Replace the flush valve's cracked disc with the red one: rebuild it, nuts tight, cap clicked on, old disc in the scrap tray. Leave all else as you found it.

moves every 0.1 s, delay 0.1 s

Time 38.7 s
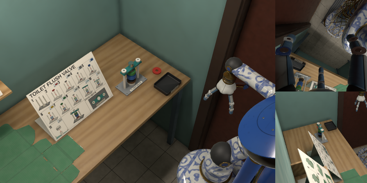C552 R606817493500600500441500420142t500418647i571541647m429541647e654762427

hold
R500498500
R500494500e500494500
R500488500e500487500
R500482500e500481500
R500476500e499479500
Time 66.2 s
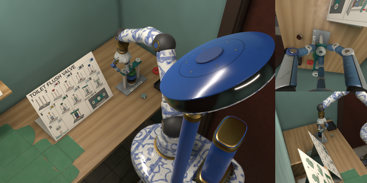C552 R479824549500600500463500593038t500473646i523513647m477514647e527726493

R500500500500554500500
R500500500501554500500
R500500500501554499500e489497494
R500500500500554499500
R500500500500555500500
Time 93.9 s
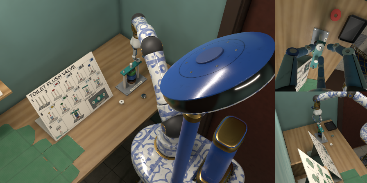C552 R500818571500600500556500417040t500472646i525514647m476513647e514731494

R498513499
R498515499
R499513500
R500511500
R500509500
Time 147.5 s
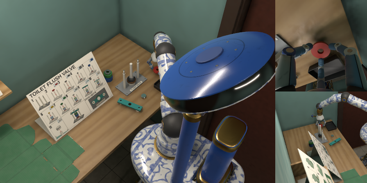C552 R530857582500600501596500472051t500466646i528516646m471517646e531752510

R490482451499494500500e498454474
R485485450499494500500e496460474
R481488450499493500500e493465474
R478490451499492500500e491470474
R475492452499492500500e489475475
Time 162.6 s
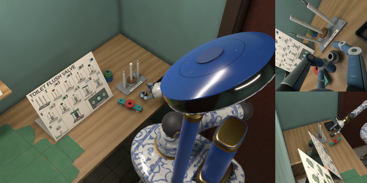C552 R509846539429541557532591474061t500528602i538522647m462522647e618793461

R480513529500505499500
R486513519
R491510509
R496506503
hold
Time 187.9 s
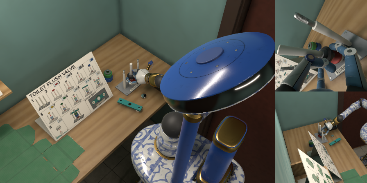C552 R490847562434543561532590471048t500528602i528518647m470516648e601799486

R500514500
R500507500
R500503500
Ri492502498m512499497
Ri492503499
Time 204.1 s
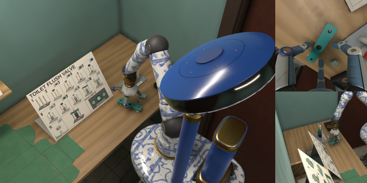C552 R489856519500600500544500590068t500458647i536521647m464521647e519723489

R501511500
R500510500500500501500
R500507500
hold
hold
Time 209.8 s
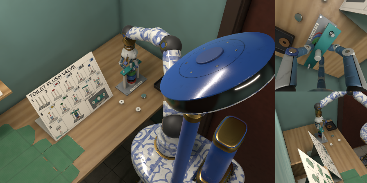C552 R488830562500600500426500567041t500470647i523515647m477515647e535736502

R500499500t500498499i502501499m498501499
R500496500t500497500i503501500m497501500
R500485500t500492500i509504500m491504500
R501474499500499500500t500492500i510504501m490504501
R502468493500497500500t500495500
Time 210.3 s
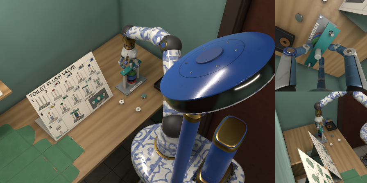C552 R488829561500600500426500567046t500466647i525516646m475516646e535735502

R504471484500493500500
R507480469500488500500m498501500e516475480
R511491457499485500500e520472476
R513502451499482500500e519474475
R512511451499480500500e516479477
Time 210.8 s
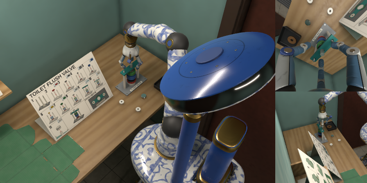C552 R491815550500600501416499554063t500460647i534520647m466520647e541723492

R512519452499479500500e513485482
R511524454499478499500e511490487
R510529458499478500500
R510534461499478500500
R509538465499479500500
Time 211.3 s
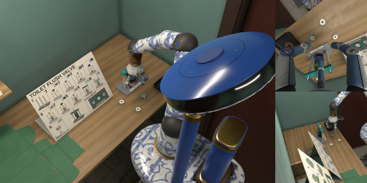C552 R496826526500600501402500519064t500460647i534520647m465520647e548715483

R507541470499480500500
R505544477499482500500
R504545483499485500500
R502539490499490500500
R501528495500494500500e492516516
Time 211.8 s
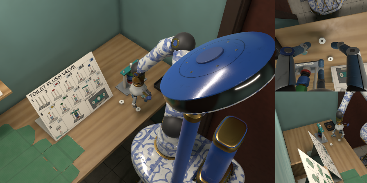C552 R500848512500600500401500485064t500460647i534520647m465520647e545721490

R500514498
R500505499
R500500500
R500500501500500500500
hold
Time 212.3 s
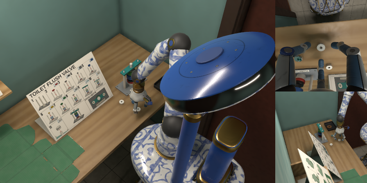C552 R500856510500600500402500479064t500460647i534520647m465520647e543726495

hold
Rt500511500i491494500m508495500
Rt500512500m510494500
hold
hold
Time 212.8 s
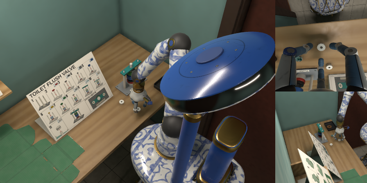C552 R500856511500600500402500479049t500468647i528516647m471517647e543726495

hold
hold
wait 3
R500507500
R499514501
R499516501
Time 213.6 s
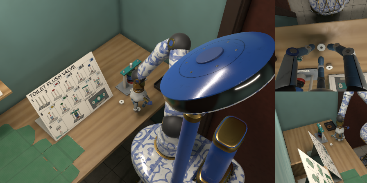C552 R500857511500600500402500479041t500472647i525514647m475514647e542726495

R499513500
R500508499
R500503500
hold
hold
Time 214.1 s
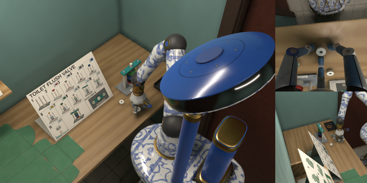C552 R500863511500600500402500479041t500472647i525514647m475514647e539730498

Rt500506500i495497500m504498500
hold
Rt500506500i495497500m504498500
Rt500504500i496498500m504497500
Rt500505498i494497497m505497498
Rt500513494i483491491m516491492
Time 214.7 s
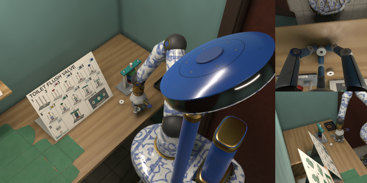C552 R500863511500600500402500479030t500478647i520511647m479512647e539730498

Rt500519491i477487487m522487487
Rt500517492i479488488
R500499500
Rt500514493i481490490m518489490
Rt500513494i483491491m517490491
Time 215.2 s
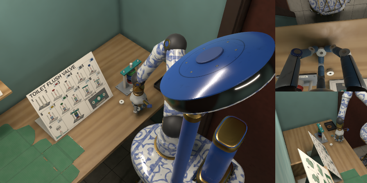C552 R500863511500600500402500479021t500482646i516509645m483510645e539730498

Rt500512495i484491492m516491492
R500497500t500511495i485491492m515491493
R500491500i486492493m514492493
R500482503500498500500t500510496i487493494m512493494
R500471507500496500500t500509496i489494495m511493495
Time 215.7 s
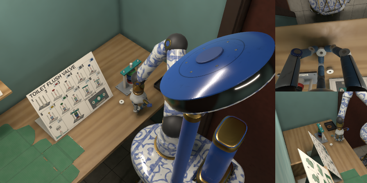C552 R500861511500600500402500479022t500482646i516509646m483510646e540729497

R500462515500493500500t500508496i489495495m510494495
R500457524500489500500t500507497i491495496m508495496
R500457532500486500500t500506497i492496496e525495491
R500458537500485500500e522501497
R499460540500484500500
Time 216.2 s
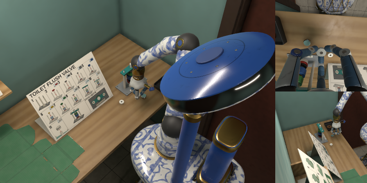C552 R500839522500600501408500462023t500482646i517509646m483510646e551722490

R499463542500482500500t500508497i489494495m510494495
R499466544500482500500t500510496i487493494m512492494
R499468547500482500500i486493493m513492493
R499471549500483499500i487493494m512492494
R499473550500484499500t500509496i489494494m511493494
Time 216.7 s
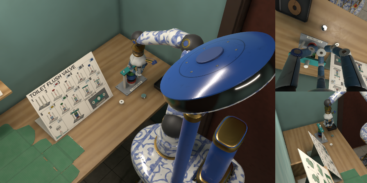C552 R500820545499600500424499435022t500482646i516509646m483510646e556726493

R498480552501485500500i490494495m511494495
R498490554501486500500t500508497m510494496
R499505544501489500500e483533524
R499518527501493499500i490495496
R500520512501496499500t500507497i492496497m509495496
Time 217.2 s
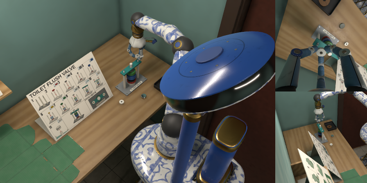C552 R499816569500600499441499419022t500482646i516509646m482510646e549740504

R500511504t500506497i493496497m507496496
Rt500504498i495497497m505497497
R501500500501500500500t500503499i496498498m504497498
Rt500505498i494497497m506496497
Rt500508497i490494496m510494496
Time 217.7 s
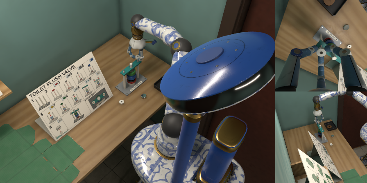C552 R500820571500600500443500418023t500481646i517510646m482510646e548744506

Rt500510495i488493494m512493494
R500501500t500510496
R500504500t500508496i489495495m510494495
R500508500t500508497
R500511500t500507497i490495496m509494496
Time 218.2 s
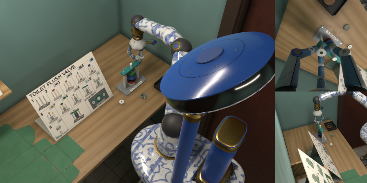C552 R500820571500600500443500418022t500482646i517509646m483510646e548744507

R500512500
R500509500i491495496
R499504500m508495496
Rt500507497i492496496m507495497
Rt500506497m507496497
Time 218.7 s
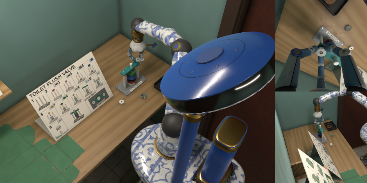C552 R500825571500600500443500418023t500481646i517509646m483509646e548746507

hold
R499501500500512501500t500508497i490495496m508495496
R499501500500534501500t500511495i487493494m512493494
R499500500500549500500t500513494i484493492m513491493e495494497
R499500500500555500500
R499501500500556500500
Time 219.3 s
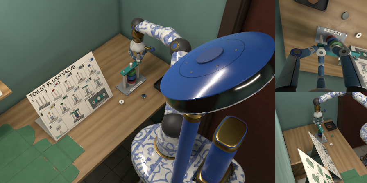C552 R500825571500600500410500456022t500481646i517508646m484509645e547744507

R499500500500556500500
R499500500500555500500e492493497
R499500500500555500500
R500501500500556500500
R499500500500555500500
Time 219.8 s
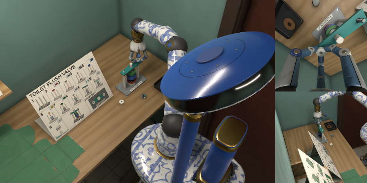C552 R499825571500600500415500552022t500481646i517508645m483509645e542740505

R500500500500555500500e492494496
R500500500501555500500
R500500500501555500500
R500500500500555500500
R500500500500555500500e491497497
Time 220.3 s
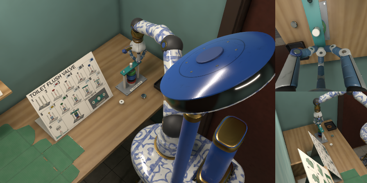C552 R499825571500600500498500600022t500482646i516509645m483510645e536736503

R500500500500555500500t500512495i486493493
R500500499500555500500
R500500499500556500500
R500500499501555500500t500510496i486494494m512491494
R500500499501555500500t500509496i487494494m510491495e490496497
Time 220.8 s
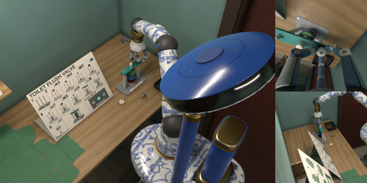C552 R499825571500600500578500563022t500482646i517509646m483510645e531734501

R500500499500555500500i488495494m509492495
R500500499500555500500t500507497i489495495m508493496
R500500499500555500500i490496496m506493497
R500500499500555500500t500506497i491497496m506494497
R499500499500555500500m505494497e490499497
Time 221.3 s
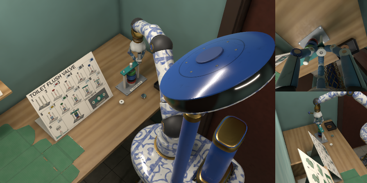C552 R499825571499600500591501459023t500482646i517509646m483510646e525733499

R499500499500555500500
R499500499500543500500t500508497i489496495m507494496
R499500499500522500500t500510496i487495494m510492495
Rt500512495i485494493m511492494
Rt500511495
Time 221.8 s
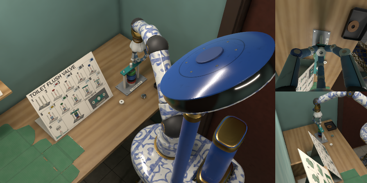C552 R499825571499600501543501410022t500481646i517509646m483509646e520732497

Ri486494494m510492495
R499499499t500505498i493497497m505496498
R499498499499498500500t500500501i500499500m501500500
R499497499499496500500t500499500i501500500m499500500
R499498499500496500500t500499500i501501500m499501500
R499498499500486500500t500498499i501501499m498501499
R500499499500466500500t500498499i501501499m497502499
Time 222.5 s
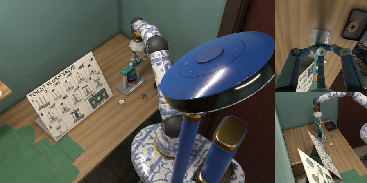C552 R499824571500600500547500411026t500479647i520510647m482510646e520732497

R500500500500450500500t500495499i503503499m496502500
R500500500500445500500t500495500i504503500m496502501
R500500500500446500500i503502501
R501500500500446500500i501501501m498501501
R501500500500446500500
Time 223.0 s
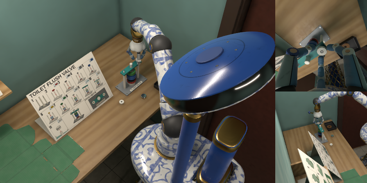C552 R499824571500600500596500474037t500474646i524513646m478512646e524732498

R500500500500446500500
R500500500500445500500m500501500e514504505
R500500500499445500500
R500500500499446500500
R499500500500445500500
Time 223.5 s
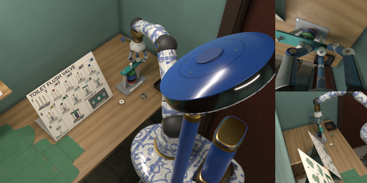C552 R499824571500600500575500567038t500473646i524514647m477513646e530734500

R500500500500445501500
R501500500500446500500e514505505
R500500500500446500500
R500500500499446500500
R500500500499445500500
